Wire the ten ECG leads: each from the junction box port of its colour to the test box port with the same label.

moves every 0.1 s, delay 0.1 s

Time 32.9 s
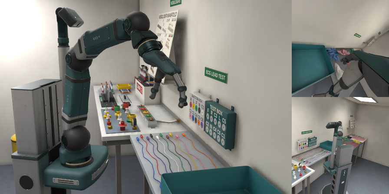C512 R517544459499600499571500429096t515488623i521606624m504606625e436523537

hold
R500498500
R500494500e500494500
R500489500e500488500
R500484500e500482500
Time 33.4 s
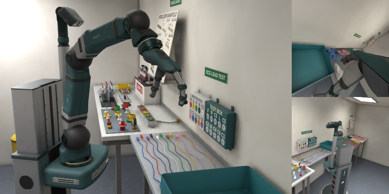C512 R517541459499600499571500429096t515488623i521606624m504606625e436520536

R500479500e500480500
R500475500e501479499
R500474500e501479499
R500477500e501479499
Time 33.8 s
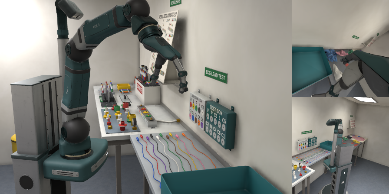C512 R517531459499600499571500429096t515488623i521606624m504606625e437511536

R500479500e500479500
R500479500e500479500
R500478500e500479500
R500478500e500479500
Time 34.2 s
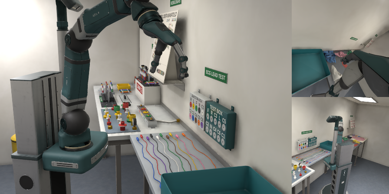C512 R517523459499600499571500429096t515488623i521606624m504606625e437505536

R500480500e500479500
R500480500e500479500
R500481500e499479501
R500480500e500479500
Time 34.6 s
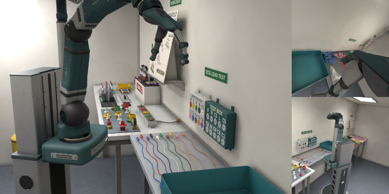C512 R517514459499600499571500429096t515488623i521606624m504606625e437496536

R500479500e500479500
R500478500e500479500
R500478500e500479500
R500479500e500479500
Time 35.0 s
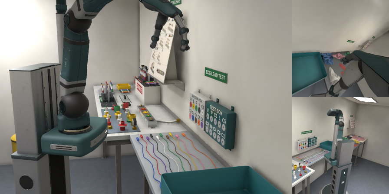C512 R517504459499600499571500429096t515488623i521606624m504606625e437484536

R500480500e500479500
R500480500e500479500
R500481500e499479501
R500486500e498479502
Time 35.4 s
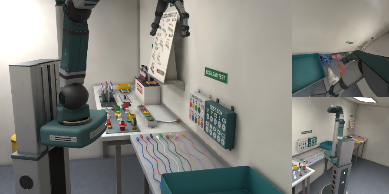C512 R517496459499600499571500429096t515488623i521606624m504606625e437478536

R500492500e498486502
hold
R500499500
hold
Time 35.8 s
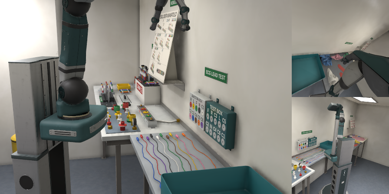C512 R517493459499600500571500429096t515488623i521606624m504606625e436472537

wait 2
Rm500497500
Ri498500500m500480498
Ri496500500m500453483
Ri495500500m502445459
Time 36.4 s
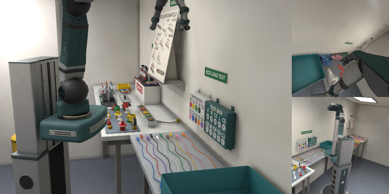C512 R517493459499600499571500429091t515488623i519605624m504581621e436472537

Rm502462455
Ri498500500m502485468
hold
hold
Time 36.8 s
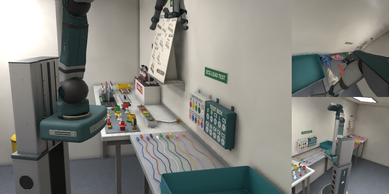C512 R517493459499600499571500429072t515488623i516605624m506543576e436472537

hold
B494500499
B482500496
B471500493
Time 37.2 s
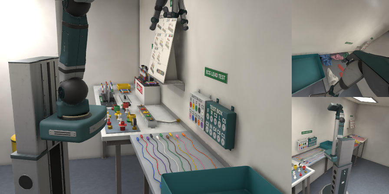C512 R516493459499600500570501429072t515488623i516606624m506543575e436472537

B470500493
B480500495
hold
hold
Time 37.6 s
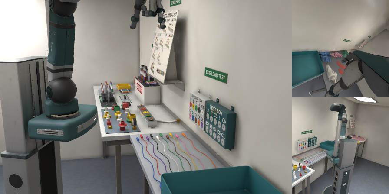C512 R503493459500600499569500428072t515488623i516606624m506543575e425472538

hold
hold
hold
hold
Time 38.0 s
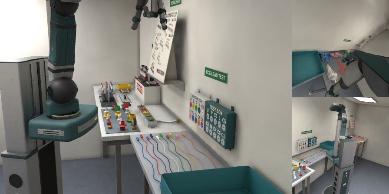C512 R503493459499600499569500428072t515488623i516606624m506543575e425472538

hold
hold
hold
R501501501t500501500i500499500
